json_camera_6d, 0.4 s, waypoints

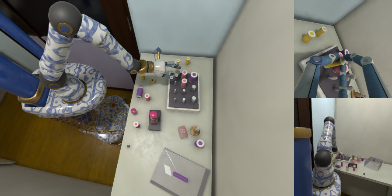R 168 -160 792, 95 -2 32, 27 59 -76, 18, tips 0 -19 146, 11 6 144, -17 9 147. Base. Camera 831, -10 -36 -93
{"arm": {"position": [0.168, -0.160, 0.792], "rotation": [0.175, -0.805, -0.568, 0.268, 0.594, -0.759], "gripper": 0.018, "thumb": [0.000, -0.019, 0.146], "index": [0.011, 0.006, 0.144], "middle": [-0.017, 0.009, 0.147]}, "base": [0.000, 0.000, 0.000]}

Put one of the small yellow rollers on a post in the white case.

{"arm": {"position": [0.166, -0.152, 0.814], "rotation": [0.280, -0.805, -0.523, 0.330, 0.592, -0.735], "gripper": 0.003, "thumb": [0.000, -0.016, 0.145], "index": [0.011, 0.006, 0.144], "middle": [-0.012, 0.005, 0.145]}, "base": [0.000, 0.000, 0.000]}
